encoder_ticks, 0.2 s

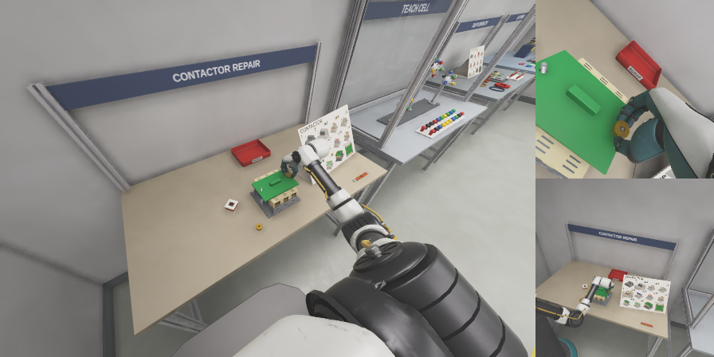R joints 17 38 90 43 -70 -9, 515 -444 120, 0 -1 -100, 99 15 0, 20, tips 14 30 124, 24 66 125, 5 65 125, -9 41 57, -21 41 52. Torso joints 455. Base. Head -32 46. Camera 60 -49 708, 59 -36 -72, -52 -85 0
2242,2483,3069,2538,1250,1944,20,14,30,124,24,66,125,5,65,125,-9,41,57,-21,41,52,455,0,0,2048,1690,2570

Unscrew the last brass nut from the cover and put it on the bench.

2328,2506,2948,2742,1169,1602,6,16,42,120,23,57,123,6,60,123,-10,41,57,-21,41,51,455,0,0,2048,1690,2570
